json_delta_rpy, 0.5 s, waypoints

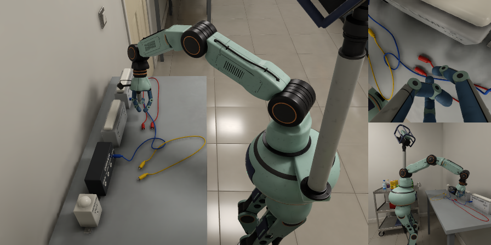R 555 -267 70, 1 40 -92, -5 -92 -40, 22, tips 0 28 102, 12 7 146, -12 7 147. Base. Camera 272 828 982, 6 -74 -67, -100 -5 -4

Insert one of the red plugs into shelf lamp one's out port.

{"arm": {"position": {"x": -0.9, "y": 25.3, "z": -35.7}, "rotation": {"roll": -1.3, "pitch": 0.1, "yaw": 13.4}, "thumb": {"thumb_x": 0.0, "thumb_y": -0.1, "thumb_z": 0.1}, "index": {"index_x": -0.1, "index_y": 0.0, "index_z": 0.0}, "middle": {"middle_x": -0.2, "middle_y": 0.4, "middle_z": 0.1}}}
